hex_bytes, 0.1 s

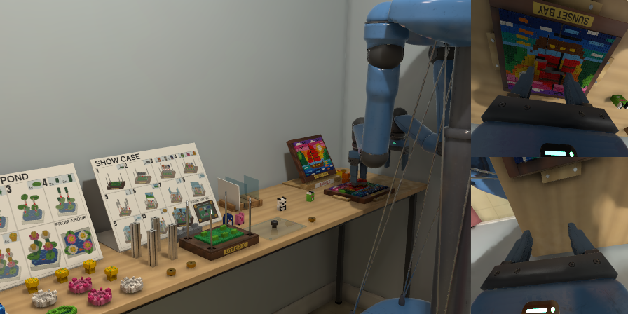R 710 513 2194, 0 100 0, -69 0 72, 72. L 520 539 2081, -1 100 0, -72 -1 -70, 59. Base. Camera 603, 0 21 98, 100 0 0

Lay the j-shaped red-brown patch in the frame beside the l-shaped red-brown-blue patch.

7D28057F68008008003D18047F38198008008007B2800800800
